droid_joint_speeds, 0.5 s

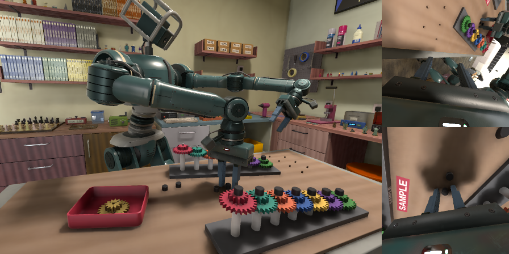R joints 82 37 -94 80 -95 80 -42, 533 -209 22, 0 1 -100, -100 8 0, 28. L joints 89 16 -104 18 141 -104 -25, 585 181 136, -33 -59 -74, -38 -64 67, 60. Torso joints 427. Base. Camera 697 -660 278, -53 82 -20, 84 55 2

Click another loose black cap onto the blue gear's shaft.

[0.01, 0.00, 0.01, 0.01, 0.01, 0.01, 0.00, 1.00, 0.00, 0.00, 0.00, 0.01, 0.00, 0.00, 0.00, 0.45, 0.000, 0.000, 0.000, 0.000]
